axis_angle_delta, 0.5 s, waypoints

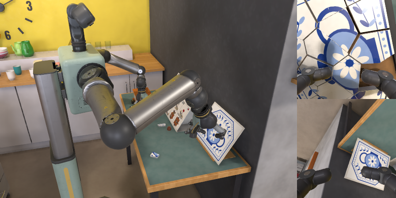R 466 -482 342, 45 14 -88, -47 88 -10, 41, tips 0 -30 130, 23 100 132, 0 28 131, -23 102 129. L 495 381 25, -1 -10 -100, -87 50 -4, 41, tips 0 30 129, 23 -103 129, 0 -28 131, -23 -102 129. Base. Camera -64 -1133 903, 33 83 -44, 92 -38 -3

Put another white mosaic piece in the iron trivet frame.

right position: 0.0 0.0 0.0; gripper: 4.1; thumb: 0.0 0.0 0.0; index: 0.0 0.3 -0.3; middle: 0.0 0.0 0.0; ring: 0.0 0.0 0.0
left position: -3.9 -15.8 3.2; rotation: 0.27 -0.15 -0.95 6.8; gripper: 4.6; thumb: 0.0 0.3 0.0; index: 0.0 0.0 0.0; middle: 0.0 -0.2 -0.1; ring: 0.0 0.0 0.0
base: 0.0 0.0 0.0
